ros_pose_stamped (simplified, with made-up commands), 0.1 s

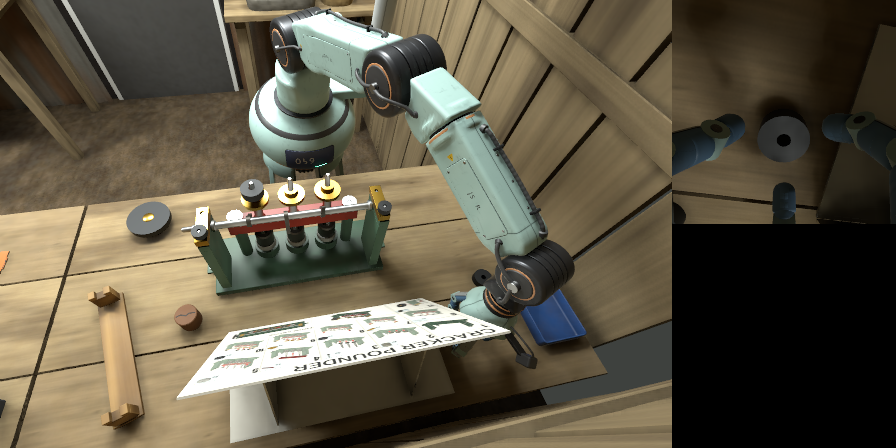R 626 230 39, 5 -2 -100, -34 -94 0, 61, tips 0 -39 146, 34 19 146, -33 19 146. Base. Camera 754 -89 685, -55 14 -82, 19 98 4
pose: {position: {x: 0.6265, y: 0.2303, z: 0.0386}, orientation: {x: 0.985, y: -0.172, z: 0.025, w: 0.006}}
gripper: {position: 0.0615}
thumb: {thumb_x: 0.0000, thumb_y: -0.0390, thumb_z: 0.1462}
index: {index_x: 0.0335, index_y: 0.0192, index_z: 0.1464}
middle: {middle_x: -0.0334, middle_y: 0.0194, middle_z: 0.1464}
base: {forward: 0.0000, left: 0.0000, turn_left: 0.000}

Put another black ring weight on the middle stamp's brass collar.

pose: {position: {x: 0.6267, y: 0.2289, z: 0.0286}, orientation: {x: 0.985, y: -0.172, z: 0.025, w: 0.003}}
gripper: {position: 0.0535}
thumb: {thumb_x: 0.0000, thumb_y: -0.0350, thumb_z: 0.1462}
index: {index_x: 0.0295, index_y: 0.0172, index_z: 0.1464}
middle: {middle_x: -0.0294, middle_y: 0.0174, middle_z: 0.1464}
base: {forward: 0.0000, left: -0.0001, turn_left: 0.000}
